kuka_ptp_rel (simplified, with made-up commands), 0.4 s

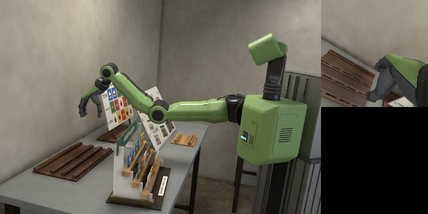R joints 75 29 56 -103 15, 649 -462 197, -9 9 -99, 75 -65 -12, 75, tips 14 6 123, 21 96 125, 4 96 125, -13 96 122. Torso joints 543. Base. Camera 816 808 552, -36 -90 -23, -93 36 7

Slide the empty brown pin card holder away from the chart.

END
